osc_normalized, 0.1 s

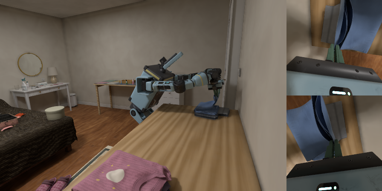R 686 -25 959, 19 20 -96, 98 -2 19, 4. L 685 114 961, 17 -20 -96, -98 2 -18, 4. Base. Camera 856 -1571 1333, -51 83 -24, 85 52 -4

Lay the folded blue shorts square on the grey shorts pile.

[0.053, -0.002, -0.066, -0.003, -0.009, -0.004, 0.99, 0.057, 0.000, -0.066, 0.002, -0.016, -0.009, 0.88, 0.000, 0.000, 0.000]
